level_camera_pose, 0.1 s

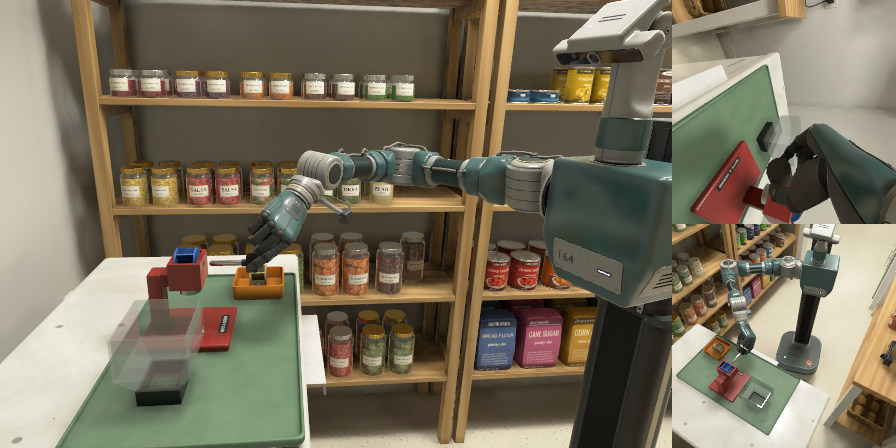R -144 320 795, -71 70 -8, 11 0 -99, 18, tips 15 24 124, 15 69 125, 6 45 63, -10 42 56, -22 41 51. Base. Camera 470, 1 30 95, 100 -2 0
R464580449429570492511500401018t500500500i500500500m500500500r500500500l500500500 B500500500

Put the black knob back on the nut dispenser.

R463580448429570492512501401003t501513497i502488497
